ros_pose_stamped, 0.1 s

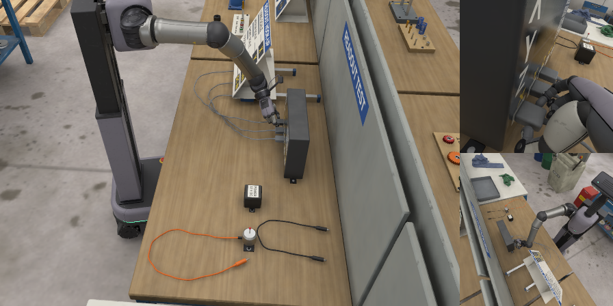R 580 -307 53, 53 -18 -83, -29 -96 2, 19, tips 12 17 91, 14 60 92, 5 37 53, -8 36 47. Base. Camera 189 -1521 1135, 11 70 -71, 99 -15 0
pose: {position: {x: 0.5800, y: -0.3070, z: 0.0526}, orientation: {x: 0.946, y: -0.135, z: 0.289, w: 0.052}}
gripper: {position: 0.0193}
thumb: {thumb_x: 0.0122, thumb_y: 0.0166, thumb_z: 0.0911}
index: {index_x: 0.0138, index_y: 0.0596, index_z: 0.0920}
middle: {middle_x: 0.0051, middle_y: 0.0374, middle_z: 0.0528}
ring: {ring_x: -0.0082, ring_y: 0.0358, ring_z: 0.0467}
base: {forward: 0.0000, left: 0.0000, turn_left: 0.000}

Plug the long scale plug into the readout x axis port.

pose: {position: {x: 0.5710, y: -0.3062, z: 0.0651}, orientation: {x: 0.946, y: -0.136, z: 0.289, w: 0.051}}
gripper: {position: 0.0201}
thumb: {thumb_x: 0.0122, thumb_y: 0.0172, thumb_z: 0.0910}
index: {index_x: 0.0129, index_y: 0.0629, index_z: 0.0922}
middle: {middle_x: 0.0051, middle_y: 0.0374, middle_z: 0.0527}
ring: {ring_x: -0.0082, ring_y: 0.0359, ring_z: 0.0466}
base: {forward: -0.0001, left: 0.0000, turn_left: 0.000}
